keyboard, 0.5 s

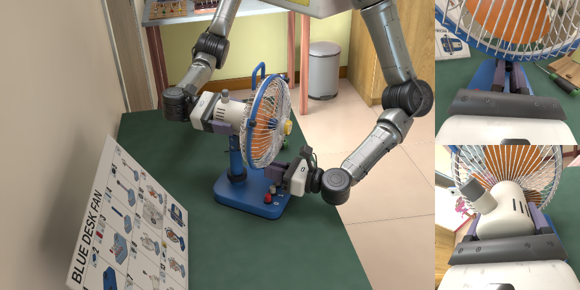R -7 574 984, 90 6 -44, -43 34 -83, 69. L 79 712 937, -89 -7 44, 44 1 90, 13. Base. Camera 812, -5 55 83, 100 9 0

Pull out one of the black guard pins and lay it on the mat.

R> x10 L> d34 f2 s17 l1 x13
